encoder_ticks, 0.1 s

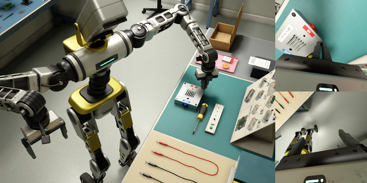R joints 10 111 13 112 118 -103 26, 310 -394 1199, 0 0 -100, 0 -100 0, 110. L joints 69 94 -90 108 85 -70 164, 314 471 915, 0 0 -100, 52 86 0, 8. Torso joints 471. Base. Camera 936 -515 2005, -54 45 -71, 65 76 -2
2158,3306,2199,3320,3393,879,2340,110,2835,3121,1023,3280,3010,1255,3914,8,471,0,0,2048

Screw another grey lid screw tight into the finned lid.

2158,3306,2199,3320,3393,879,2340,110,2829,3118,1017,3279,3005,1266,3916,0,471,0,0,2048
